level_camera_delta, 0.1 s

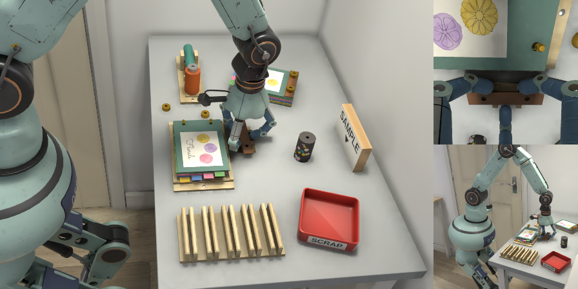R 109 747 753, 0 100 0, 37 0 93, 38, tips 0 -27 133, 24 13 132, -24 13 133. Base. Camera 1558, 5 72 70, 100 -7 0

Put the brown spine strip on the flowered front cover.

R500501500500500500493t500505500i496498500m505498500 B500500500
